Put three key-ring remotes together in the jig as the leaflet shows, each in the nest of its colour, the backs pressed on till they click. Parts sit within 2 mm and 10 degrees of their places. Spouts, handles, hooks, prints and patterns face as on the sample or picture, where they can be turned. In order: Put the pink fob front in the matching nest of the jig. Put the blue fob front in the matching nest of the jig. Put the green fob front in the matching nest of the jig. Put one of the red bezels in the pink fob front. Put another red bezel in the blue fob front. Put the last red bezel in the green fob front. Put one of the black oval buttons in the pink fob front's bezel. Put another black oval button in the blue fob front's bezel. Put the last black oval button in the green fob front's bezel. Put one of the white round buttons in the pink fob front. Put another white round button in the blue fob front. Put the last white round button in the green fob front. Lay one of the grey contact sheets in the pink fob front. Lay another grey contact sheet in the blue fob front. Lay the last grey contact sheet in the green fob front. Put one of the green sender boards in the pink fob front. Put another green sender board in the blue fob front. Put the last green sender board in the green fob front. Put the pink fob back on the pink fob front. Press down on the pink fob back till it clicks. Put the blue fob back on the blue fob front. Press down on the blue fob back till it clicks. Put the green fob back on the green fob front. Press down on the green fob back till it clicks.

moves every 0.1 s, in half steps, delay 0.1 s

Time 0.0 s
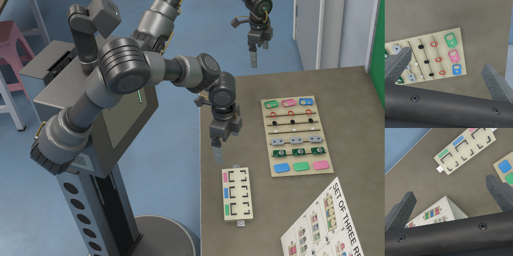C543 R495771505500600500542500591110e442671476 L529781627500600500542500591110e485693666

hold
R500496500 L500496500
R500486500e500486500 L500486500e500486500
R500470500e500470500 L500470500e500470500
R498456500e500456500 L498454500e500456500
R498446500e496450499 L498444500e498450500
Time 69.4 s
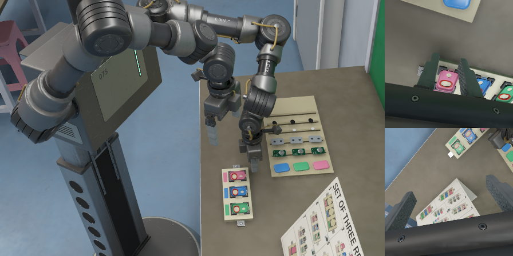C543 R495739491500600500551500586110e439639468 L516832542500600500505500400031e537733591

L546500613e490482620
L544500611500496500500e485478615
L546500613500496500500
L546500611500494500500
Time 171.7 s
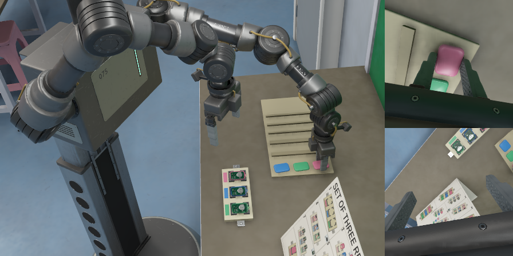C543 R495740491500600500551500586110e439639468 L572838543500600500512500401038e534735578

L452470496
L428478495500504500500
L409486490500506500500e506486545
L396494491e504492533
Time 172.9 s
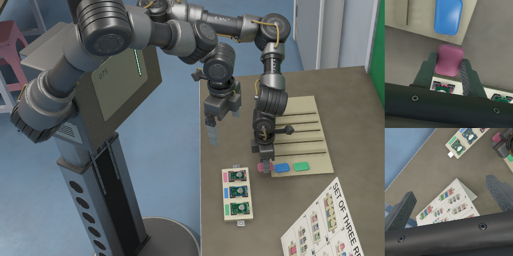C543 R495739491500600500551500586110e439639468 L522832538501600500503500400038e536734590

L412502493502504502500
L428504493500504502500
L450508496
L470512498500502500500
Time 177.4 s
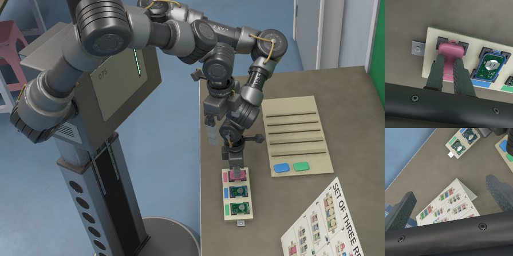C543 R495739491500600500551500586110e439639468 L500835536500600500500500400016e533741581

hold
hold
L500524502
L500528502
L500528502
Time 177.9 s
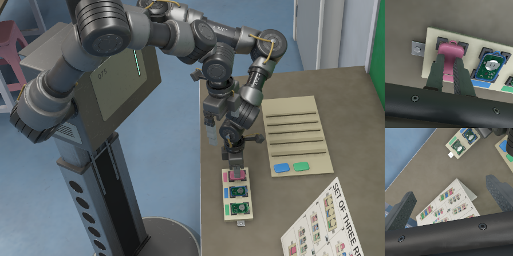C543 R494739491500600500551500586110e439639468 L501836536500600500500500400016e533741581

L500530500
hold
hold
L500510500
L500492500
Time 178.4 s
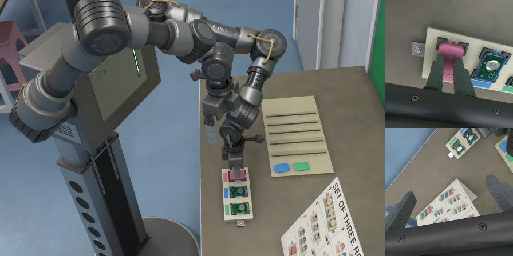C543 R494739491500600500551500586110e439639468 L501836536501600500500500400016e533741581

L500486500
L502484500
L508486503
L522486505500498500530
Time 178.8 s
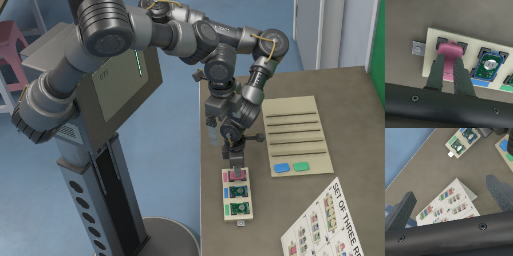C543 R495740490500600500551500586110e439639468 L501834536500600500500500400016e533740581

L547490508500496500500
L569494511500494500500
L589498516500492500500e511474542
L597498517500492500500
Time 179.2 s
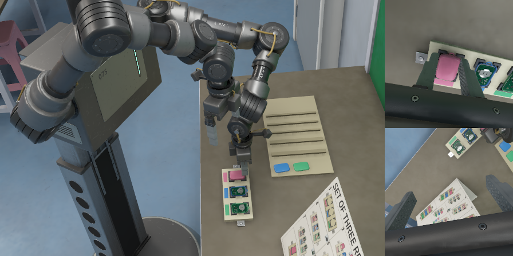C543 R495739491500600500551500586110e439639468 L509832538500600500503500400040e535737586

L599500517500490500500
L593502516500492500500
L583506515500492500500
L569508513500494500500
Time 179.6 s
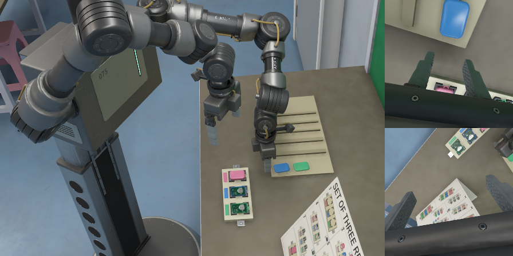C543 R495739491500600500551500586110e439639468 L528832541500600500509500400046e537733593

L547512508
L528512506500498498500
L512510504500498498500
L504506501
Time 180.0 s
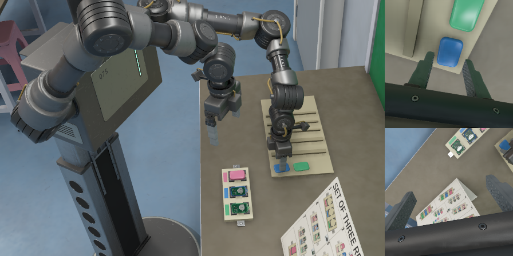C543 R495739491500600500551500586110e439639468 L539834543499600500511500401046e537733595

hold
hold
hold
L500506500
L500514500
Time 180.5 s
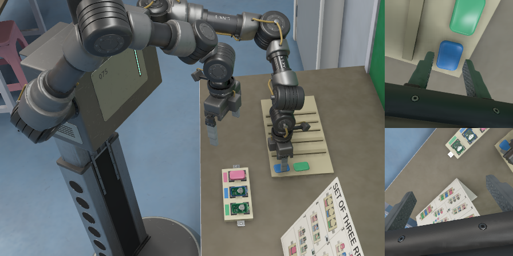C543 R495739491500600500551500586110e439639468 L539835543500600500512500401046e536733595

L500520500
L498518500
L500514500
L500508500
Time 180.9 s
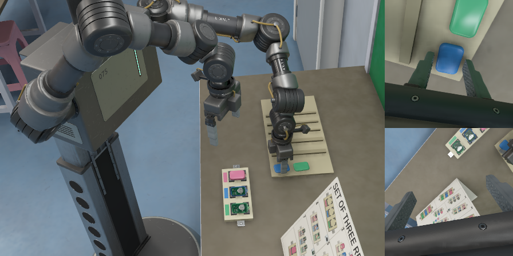C543 R495739491500600500551500586110e439639468 L539838543500600500512500401046e536735594

hold
hold
L500500500500500500490
hold
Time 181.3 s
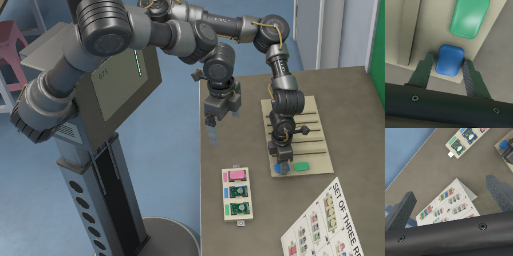C543 R495739491500600500551500586110e439639468 L539839543500600500512500401046e536736594

hold
hold
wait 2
L498492500
L496484497
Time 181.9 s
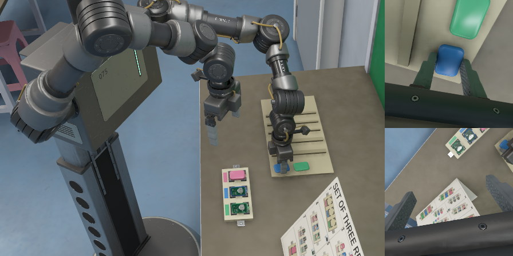C543 R495739491500600500551500586110e439639468 L539839543500600500512500401038e536736594

L489474492500502500500
L478468485
L454470470500504500500
L431478457500506500500e501490458
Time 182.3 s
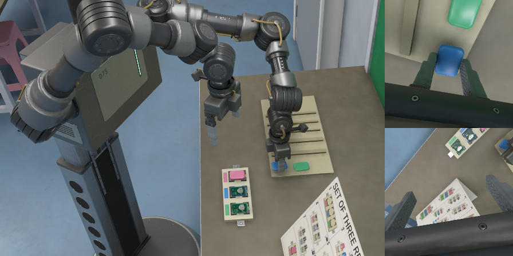C543 R495739491500600500551500586110e439639468 L536834541500600500511500401038e536734594

L412488444500508500500e496504441
L401494437500510500500e491512430
L399500436500510500500e484520421
L405500441500508500500
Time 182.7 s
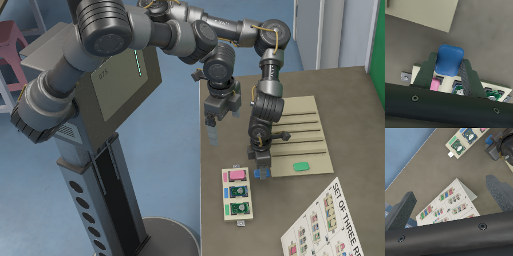C543 R495739491500600500551500586110e439639468 L519832530500600500505499400038e536734584

L418502451502506502500
L431504459500506502500
L453508472
L470510482500504500500
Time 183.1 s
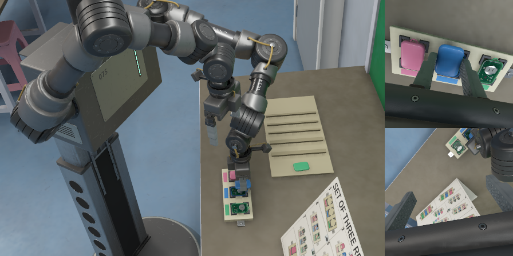C543 R495739491500600500551500586110e439639468 L503832521500600500501500400038e532738569

L487512490
L495514495
L498512500
L500508500
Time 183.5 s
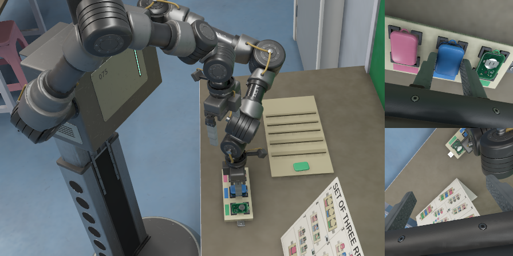C543 R495739491500600500551500586110e439639468 L501835519500600500499500400038e530740565

hold
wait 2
L500502500
L500504500
L500506502
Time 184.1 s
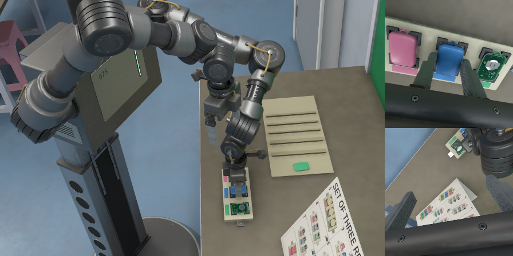C543 R495739491500600500551500586110e439639468 L501835519500600500499500400038e529741565

hold
hold
hold
L500500500500500500505
hold
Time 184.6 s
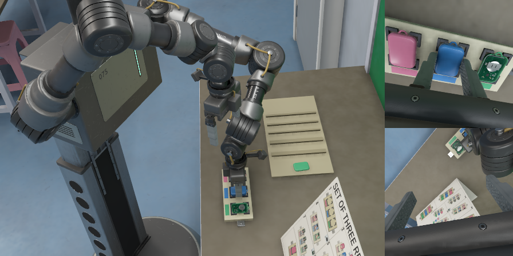C543 R495739491500600500551500586110e439639468 L501836519500600500499500400038e529741566

hold
hold
L498498500
L498494500
L500490498
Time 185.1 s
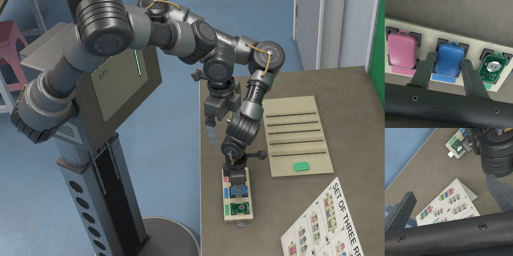C543 R495739491500600500551500586110e439639468 L501836519500600500500500400043e529741566

L500490500
L500490500
hold
hold
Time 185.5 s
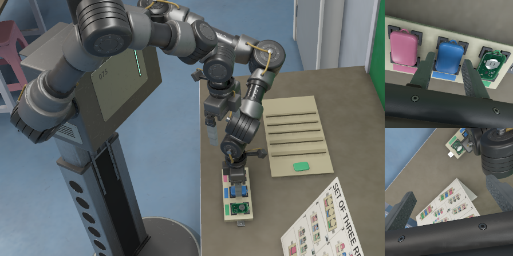C543 R495739491500600500551500586110e439639468 L501834519500600500499500400043e530740566

hold
L498500500500500500473
hold
hold
hold
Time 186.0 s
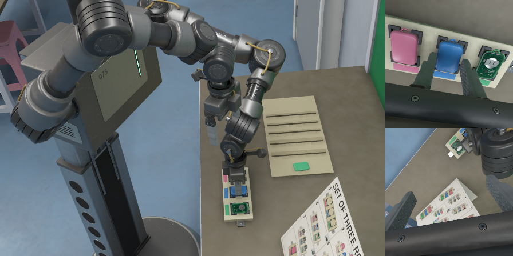C543 R495739491500600500551500586110e439639468 L500834519500600500499500400030e530740566

hold
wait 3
L500504500
L500510500
L500516500
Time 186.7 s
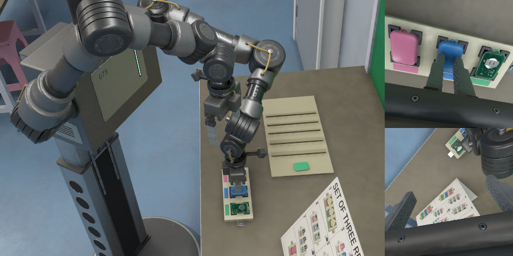C543 R495739491500600500551500586110e439639468 L500835519500600500499500400016e530740566

L500516500
L500520500
L500526500
L500530500
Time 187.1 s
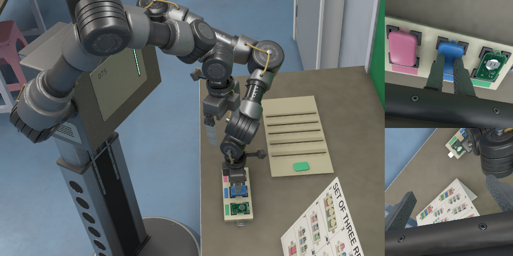C543 R494739491500600500551500586110e439639468 L500835519500600500499500400016e529741566

L502532500
hold
hold
hold
L502510502
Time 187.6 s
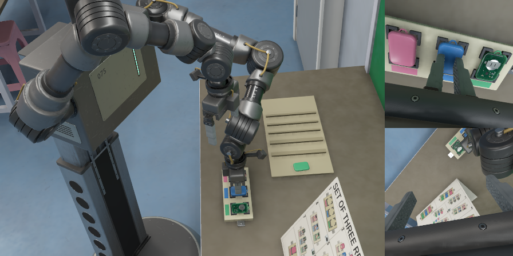C543 R494739491500600500551500586110e439639468 L500836519500600500500500400016e529742566

L502492502
L502486500
L502484500
L507486505
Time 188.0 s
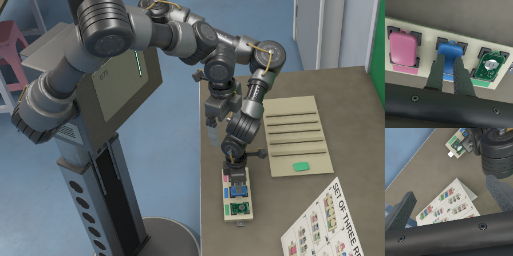C543 R495740490500600500551500586110e439639468 L501834518500600500499500400016e530741566

L519486511500498500530
L544490520
L567494529500496500500
L584496535500496500500e521476555
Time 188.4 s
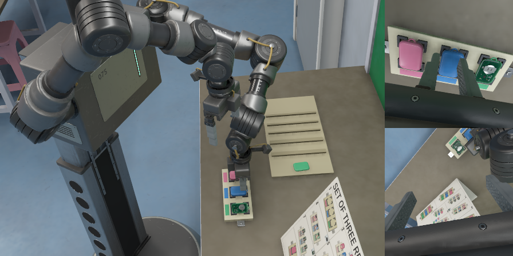C543 R495739491500600500551500586110e439639468 L506832521500600500500500400035e531738569

L594498540500496500500e519474555
L593500542500496500500
L593500542
L597500543500496498500
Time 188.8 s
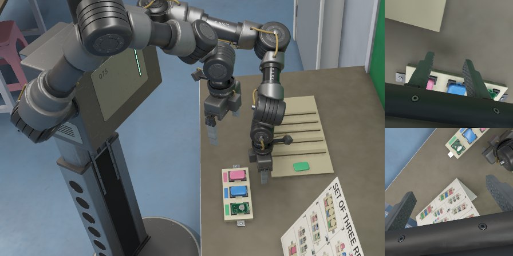C543 R495739491500600500551500586110e439639468 L524832529500600500503500400046e535734580

L596500541500494500500
L593502542500494500500
L588502540
L576506534500498498500
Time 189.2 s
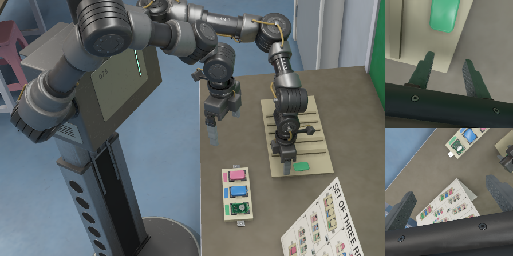C543 R495739491500600500551500586110e439639468 L543832537499600500507500400046e537731588

L563508526500496498500
L544510518
L529510512
L513510506
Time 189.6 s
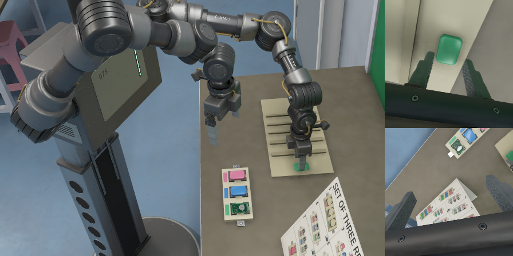C543 R495739491500600500551500586110e439639468 L555833542500600500508500400046e537731590

L504508502
hold
hold
hold
L500506500
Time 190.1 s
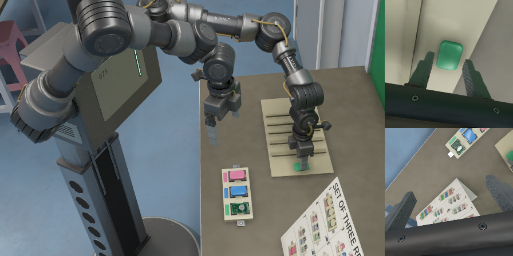C543 R495739491500600500551500586110e439639468 L556835543500600500508500400046e537732590

L500514500
L500520500
L500518500
L500512500
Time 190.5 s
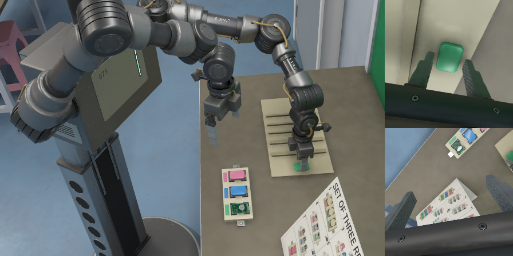C543 R495739491500600500551500586110e439639468 L556837543500600500508500400046e536734590

L498508500
hold
hold
hold
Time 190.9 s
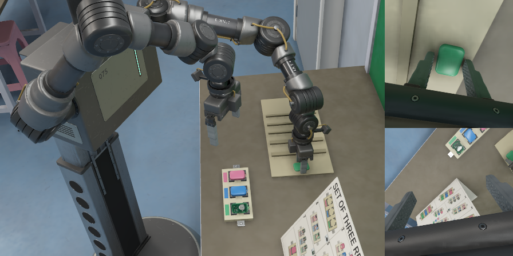C543 R495739491500600500551500586110e439639468 L556839543500600500508500400046e536735589

L500500500500500500490
hold
hold
hold
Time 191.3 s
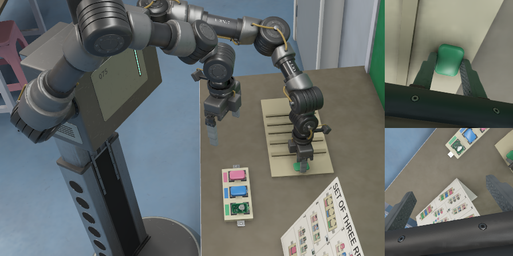C543 R495739491500600500551500586110e439639468 L556839543500600500508500400038e536735589

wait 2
L500492498
L498484498
L491474493
L478468485500502500500
L456468466e506478487
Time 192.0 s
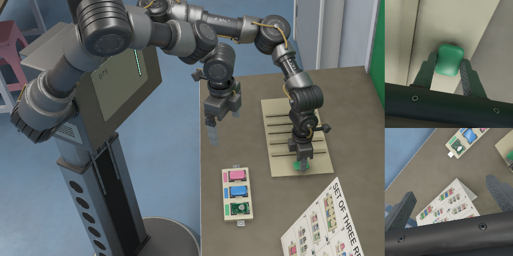C543 R495739491500600500551500586110e439639468 L555837542500600500509500400038e536733590

L434476451500504500500
L415488437
L408496430500504502500
L403500427500504502500
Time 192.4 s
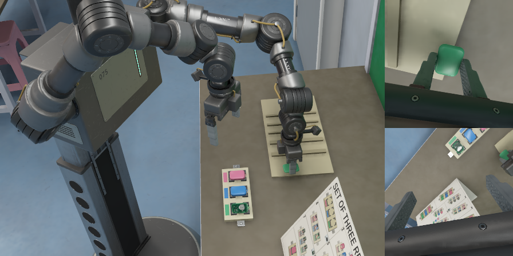C543 R495739491500600500551500586110e439639468 L544832534501600500506500400038e537731586

L405500427500504500500
L405500427500504500500
L403500427500504500500
L404500429500504500500
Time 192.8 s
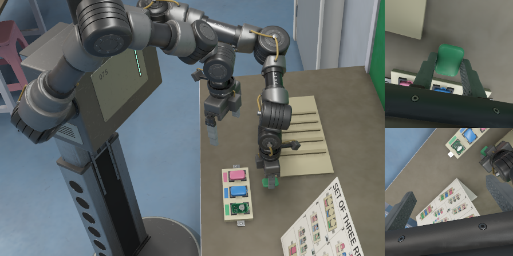C543 R495739491500600500551500586110e439639468 L525832519500600500504500400038e534735572

L410500432500504500500
L423500442500504502500e467508427
L437502454
L456508468500502500500
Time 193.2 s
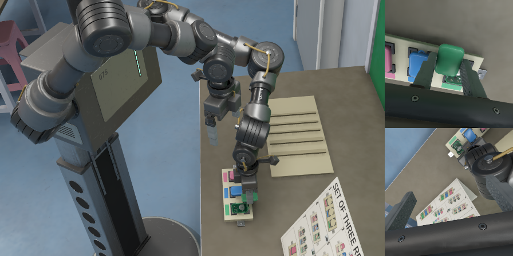C543 R495739491500600500551500586110e439639468 L507832506500600500501500400038e527738557

L472512480
L487514490
L497512496
L500512500
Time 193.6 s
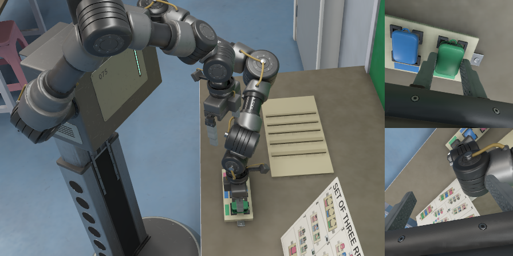C543 R495739491500600500551500586110e439639468 L501834501500600500500500400038e523739551

L500508500
hold
hold
hold
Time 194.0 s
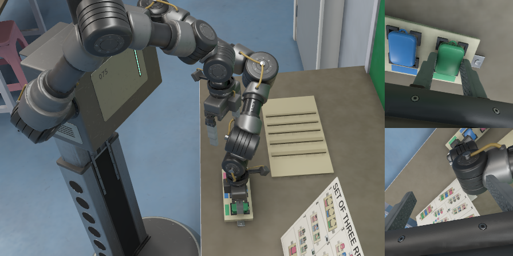C543 R495739491500600500551500586110e439639468 L501835501500600500500500400038e523741551

L500502500
L500504500
L498504502
L498504500
L500502500
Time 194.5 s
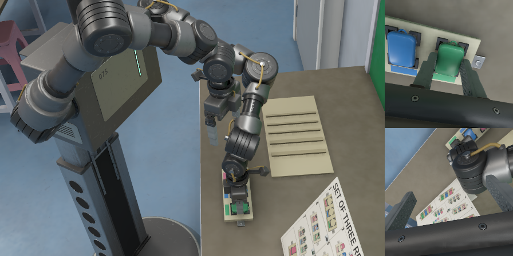C543 R495739491500600500551500586110e439639468 L500836501500600500500500400038e523741551

hold
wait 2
L500500500500500500505
hold
hold
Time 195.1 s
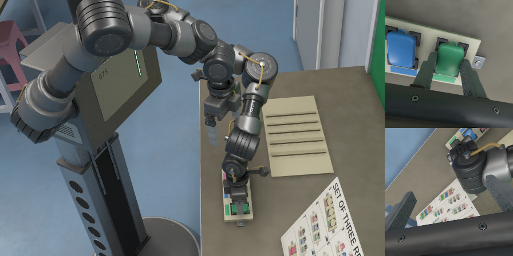C543 R495739491500600500551500586110e439639468 L501836501500600500500500400040e523741551

hold
L500496500
L500492500
L500488500
L500488500
